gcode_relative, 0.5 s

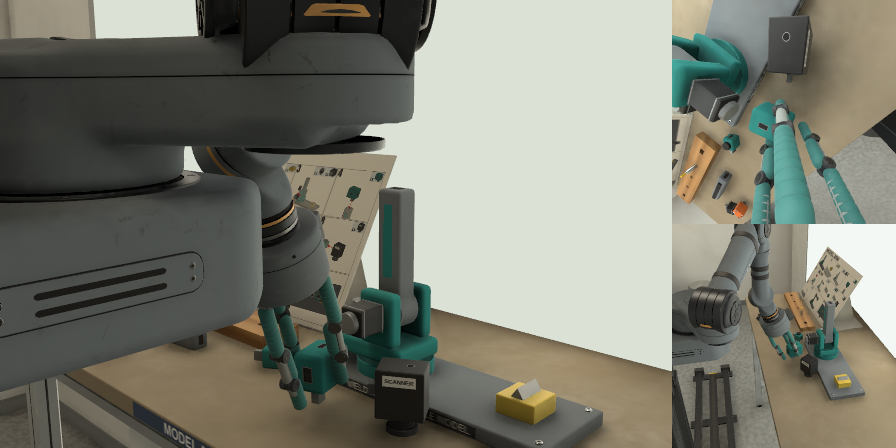R 388 143 52, 38 10 -92, -21 -96 -19, 48. Base. Camera -136 -424 373, 69 70 -19, 71 -71 -1

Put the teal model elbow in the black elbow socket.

G91 G1 X-21.2 Y-4.3 Z58.3 A0.2 B-0.1 C21.3 S44.4
